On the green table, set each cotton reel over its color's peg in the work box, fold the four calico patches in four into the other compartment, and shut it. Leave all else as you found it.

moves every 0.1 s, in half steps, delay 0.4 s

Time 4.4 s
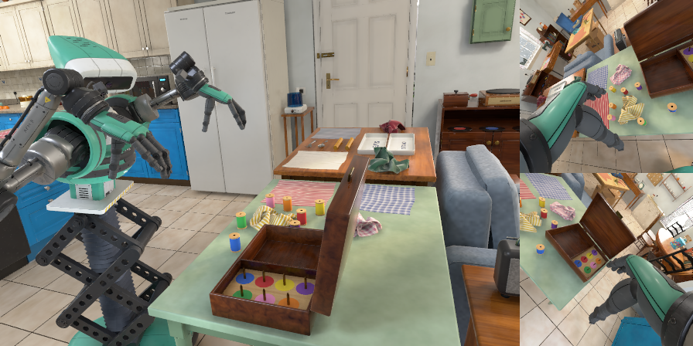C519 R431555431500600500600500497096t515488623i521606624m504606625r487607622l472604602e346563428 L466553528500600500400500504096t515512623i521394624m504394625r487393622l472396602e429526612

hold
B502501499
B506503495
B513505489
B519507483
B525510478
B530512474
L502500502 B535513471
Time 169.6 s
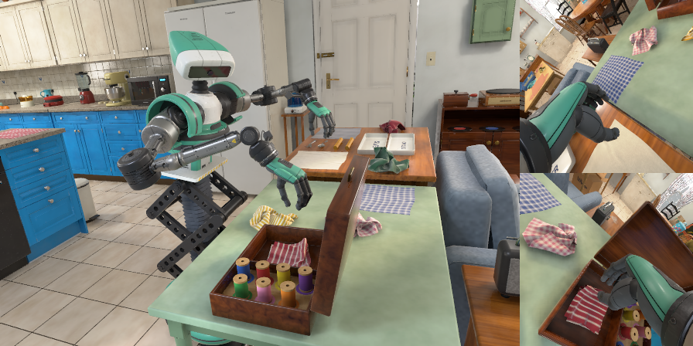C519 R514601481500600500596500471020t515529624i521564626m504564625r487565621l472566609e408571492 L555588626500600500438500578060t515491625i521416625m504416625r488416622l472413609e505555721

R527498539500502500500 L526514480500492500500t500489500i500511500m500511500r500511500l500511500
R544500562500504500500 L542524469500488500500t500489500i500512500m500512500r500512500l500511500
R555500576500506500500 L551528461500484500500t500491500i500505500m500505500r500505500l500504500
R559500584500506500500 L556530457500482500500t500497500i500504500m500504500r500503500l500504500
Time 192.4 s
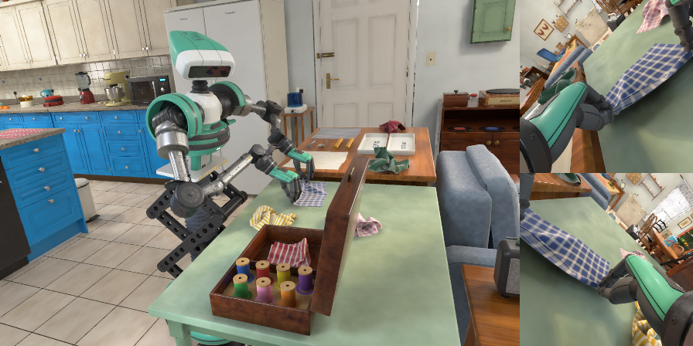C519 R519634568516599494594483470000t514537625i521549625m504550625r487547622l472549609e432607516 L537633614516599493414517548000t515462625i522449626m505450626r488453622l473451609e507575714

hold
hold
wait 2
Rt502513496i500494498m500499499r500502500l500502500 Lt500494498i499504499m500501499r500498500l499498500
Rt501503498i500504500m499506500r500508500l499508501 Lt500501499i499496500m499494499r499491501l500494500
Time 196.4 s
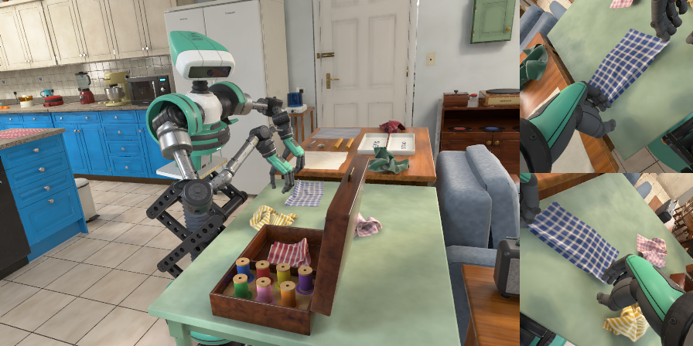C519 R507624572477597509594524478025t515526624i521567625m504567625r488567622l472569609e440606518 L521623620471595511419469550025t515474624i521433625m504434625r487433621l473431609e510569713

R509488502503484495500t500492500i500508500m500508500r500508500l500508500 L515480503498506498500t500509500i500491500m500491500r500491500l500491500
R515482503503474493500t500488500i500512500m500512500r500512500l500512500 L523470503497508497500t500512500i500488500m500488500r500488500l500489500
R517478503503468493500 L529464504495510497500l500492500
R519476504504466491500 L531460504495512495500e495476513
R519478504504464491500 L531460504495512495500t500501500
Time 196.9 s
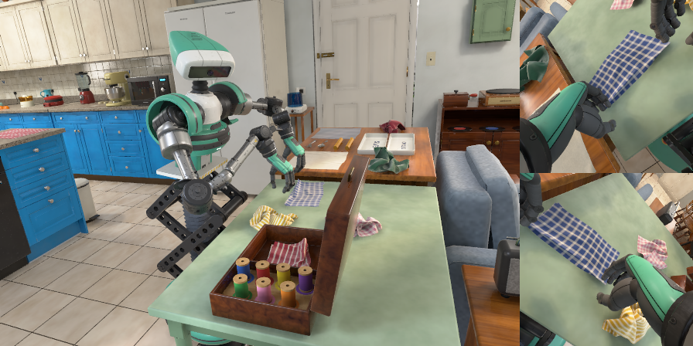C519 R508623572478597509595524482028t515525624i521568625m504569625r488569622l472571609e440606518 L522622620472595511419470551030t515475624i521431625m504431625r487431621l473428609e510569714

R520478506504464491500 L531460504495510495500
R520480506504464491500 L534462505495510497500
R520484508505464493500 L536462505495510495500
R520488508503464493500 L536464505495510495500
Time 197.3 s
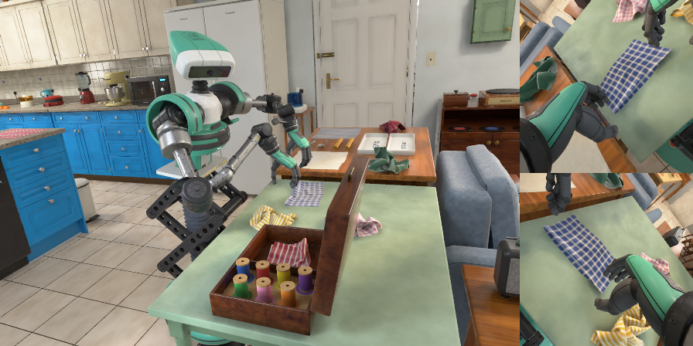C519 R512619573482598506598518504049t515515624i521579625m504579625r488580622l472582609e441603516 L528615621475596510423474558050t515486624i521421625m504421625r487420621l473419609e509565716

R522490510503464493500 L536466505495510495500
R523494512503464493500 L538468504494510493500
R523498512501464494500 L540470504496508493500
R521498514501464494500 L540472506496506491500
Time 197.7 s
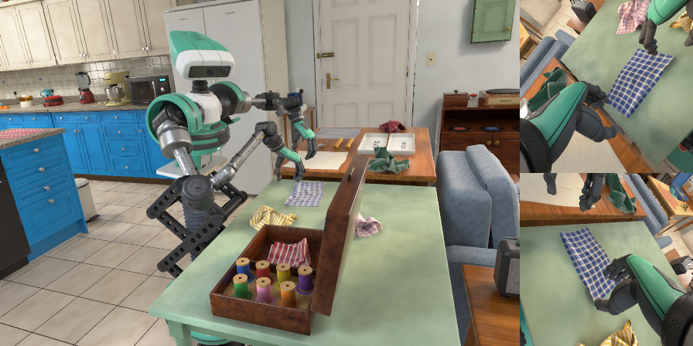C519 R516615574485599505594512531050t515514624i521579625m504579625r488580622l472582609e442601514 L535607622479597508427479565050t515486624i521421625m504421625r487420621l473419609e508562717

R521500514501464494500 L540474504496506491500
R523500513501464494500 L542474505496506491500
R524502515501464494500 L544474503494508491500
R523502513501464494500 L544474505494506491500
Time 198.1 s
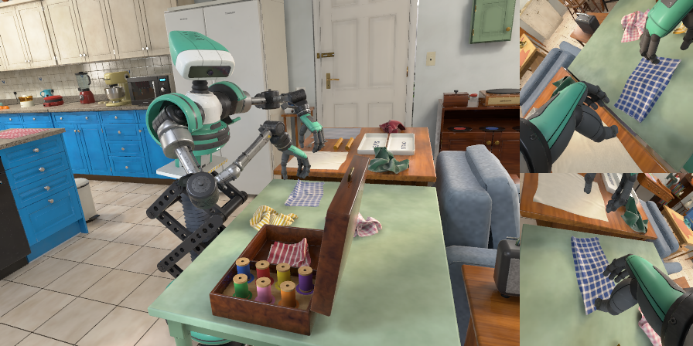C519 R521614577489599502584508554050t515514624i521579625m504579625r488580622l472582609e446599515 L544600623484599507430484570050t515486624i521421625m504421625r487420621l473419609e508560718

R523502513501464494500 L542476505496506493500
R523500513501464494500 L542476505496506491500
R521500514501468494500 L540478504496506491500
R519500510501472496500 L533480503496506493500
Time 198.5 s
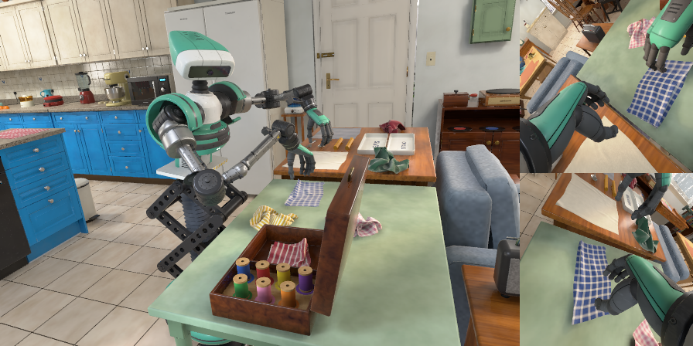C519 R526615580494600500567504575050t515514624i521579625m504579625r488580622l472582609e451598517 L553595624491600504433491574050t515486624i521421625m504421625r487420621l473419609e508559718

R514500509501476496500 L525484503497504495500
R509500506499482496500 L519488502
R505500503500492498500 L510494500500500498500
hold
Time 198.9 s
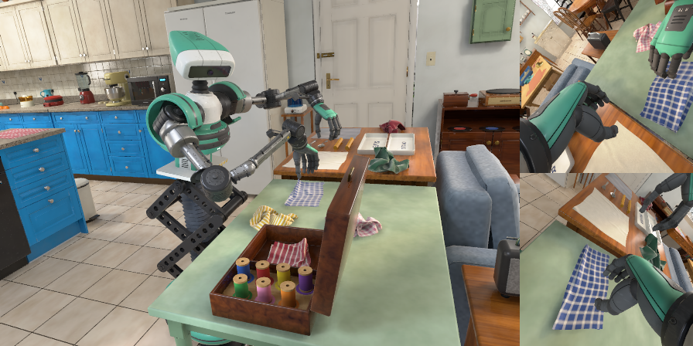C519 R531615582498600500547501589050t515514624i521579625m504579625r488580622l472582609e457596520 L562590625497600501436497577050t515486624i521421625m504421625r487420621l473419609e509559717

L500498500
hold
hold
hold
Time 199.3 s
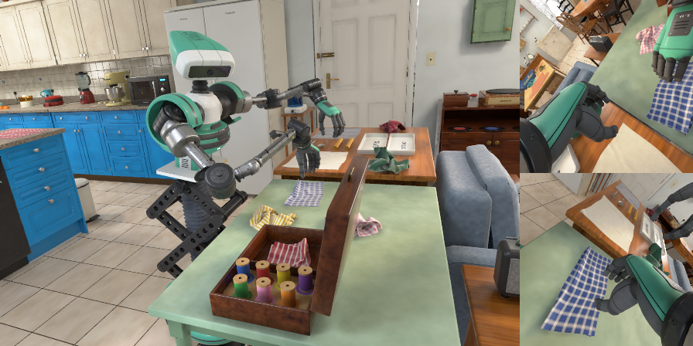C519 R533615583500600500537500593050t515514624i521579625m504579625r488580622l472582609e460595522 L565588625499600500437499578050t515486624i521421625m504421625r487420621l473419609e510559716

hold
R501510506500496500500t500501500i500499500m500499500r500499500l501499500
R505522513500494500500
R508536521502492500500l500499500
R510544527502490500500
R509550525502492500500
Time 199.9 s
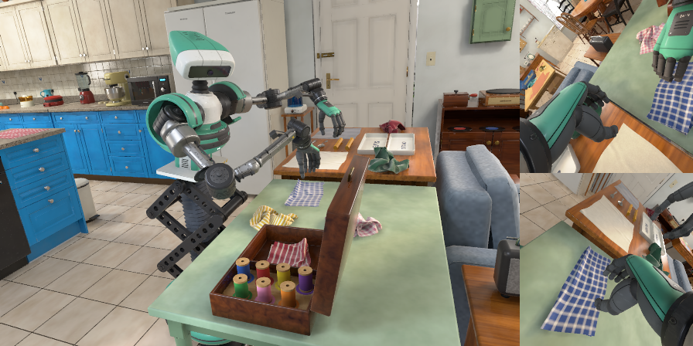C519 R533615583500600500537500593050t515514624i521579625m504579625r488580622l472582609e460595522 L565588625499600500437499578050t515486624i521421625m504421625r487420621l473419609e510559716

R506550519502494500500
R504548509
R501546504500498500500
R500536502
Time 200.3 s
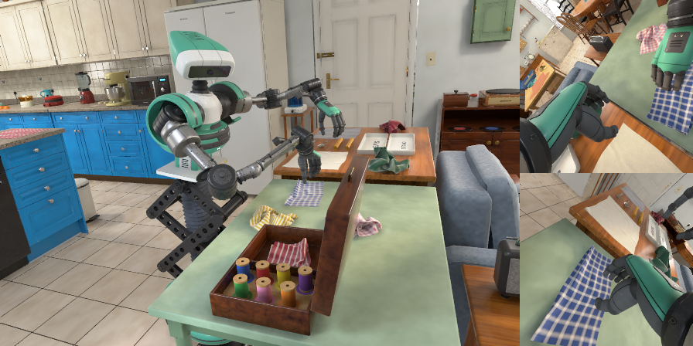C519 R535623588500600501531500595048t515515624i521579626m504578625r488579622l472581609e461597525 L565588625499600500437499578050t515486624i521421625m504421625r487420621l473419609e510559716

R500524500
R500512500
hold
hold
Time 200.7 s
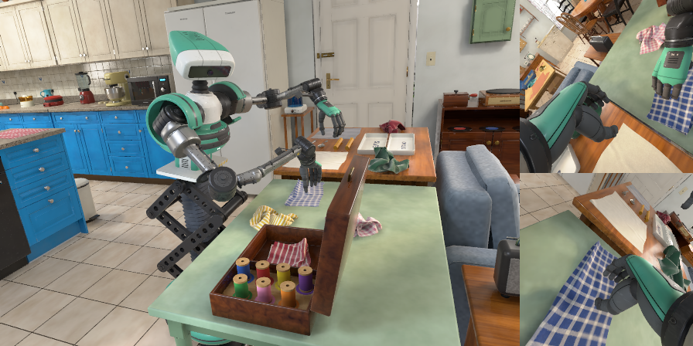C519 R536633590499600501529499596048t515515624i521579626m504578625r488579622l472581609e460600528 L565588625499600500437499578050t515486624i521421625m504421625r487420621l473419609e510559716

hold
R498500500
R498504500
R500506500
R500506500
R500506500
